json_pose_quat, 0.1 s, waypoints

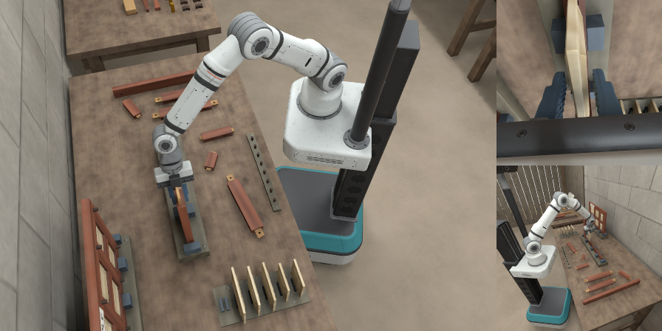R 465 462 147, -15 31 -94, -91 -42 0, 29. Base. Camera 138 1111 1334, 9 -56 -82, -99 -16 0
{"arm": {"position": [0.465, 0.462, 0.147], "rotation": [0.093, -0.830, 0.530, 0.147], "gripper": 0.029}, "base": [0.000, 0.000, 0.000]}

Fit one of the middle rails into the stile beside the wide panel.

{"arm": {"position": [0.470, 0.447, 0.176], "rotation": [0.099, -0.832, 0.526, 0.146]}, "base": [0.000, 0.000, -0.001]}
